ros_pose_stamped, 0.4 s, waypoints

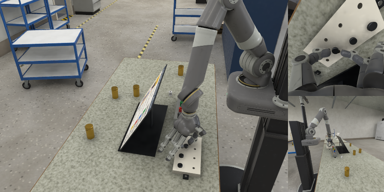R 318 296 36, 0 0 -100, 66 75 0, 27, tips 0 -27 158, 30 121 161, 0 24 160, -30 120 161. Base. Camera 232 1167 854, 26 -80 -54, -95 -30 -2
pose: {position: {x: 0.3177, y: 0.2957, z: 0.0361}, orientation: {x: -0.353, y: -0.936, z: 0.001, w: 0.001}}
gripper: {position: 0.0273}
thumb: {thumb_x: 0.0000, thumb_y: -0.0268, thumb_z: 0.1582}
index: {index_x: 0.0303, index_y: 0.1208, index_z: 0.1605}
middle: {middle_x: 0.0000, middle_y: 0.0238, middle_z: 0.1603}
ring: {ring_x: -0.0303, ring_y: 0.1203, ring_z: 0.1608}
base: {forward: 0.0000, left: 0.0000, turn_left: 0.000}

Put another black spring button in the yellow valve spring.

pose: {position: {x: 0.3160, y: 0.2954, z: 0.0272}, orientation: {x: -0.345, y: -0.939, z: 0.001, w: 0.000}}
thumb: {thumb_x: 0.0000, thumb_y: -0.0266, thumb_z: 0.1583}
index: {index_x: 0.0303, index_y: 0.1245, index_z: 0.1571}
middle: {middle_x: 0.0000, middle_y: 0.0237, middle_z: 0.1602}
ring: {ring_x: -0.0303, ring_y: 0.1235, ring_z: 0.1581}
base: {forward: 0.0005, left: 0.0000, turn_left: 0.001}
